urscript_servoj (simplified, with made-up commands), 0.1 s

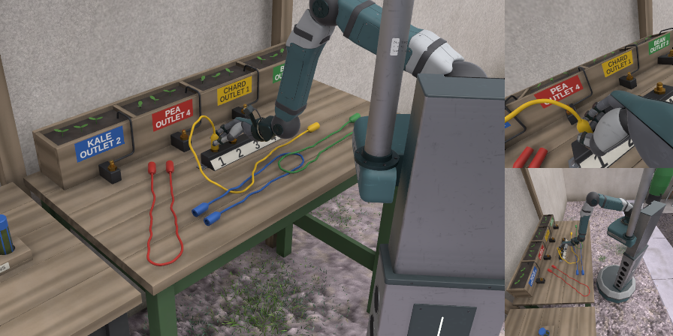R joints -57 64 105 -51 74, 377 549 921, -14 84 -52, 99 11 -9, 15, tips 15 34 122, 23 64 126, 4 65 126. Torso joints 768. Base. Camera -1128 359 1783, 84 5 -53, 6 -100 1
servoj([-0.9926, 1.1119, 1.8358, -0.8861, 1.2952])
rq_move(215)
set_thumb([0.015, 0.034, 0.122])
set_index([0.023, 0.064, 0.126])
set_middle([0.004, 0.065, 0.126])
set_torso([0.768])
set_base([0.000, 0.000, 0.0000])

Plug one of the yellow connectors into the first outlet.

servoj([-1.0096, 1.1420, 1.8212, -0.8605, 1.3119])
rq_move(254)
set_thumb([0.020, 0.071, 0.103])
set_index([0.019, 0.031, 0.111])
set_middle([0.005, 0.045, 0.117])
set_torso([0.766])
set_base([0.000, 0.000, 0.0006])
